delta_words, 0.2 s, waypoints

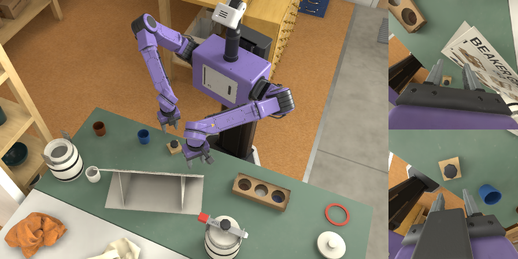R -120 1373 1008, 0 100 0, -91 0 -42, 47. L 1 1244 747, 0 100 0, -91 0 -42, 47. Base. Camera 1485, 0 81 59, 100 0 0

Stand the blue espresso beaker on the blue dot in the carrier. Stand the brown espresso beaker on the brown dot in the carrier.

R left 1 away 2 tipaway 0 L left 1 up 1 away 1 tipaway 0 B518499436
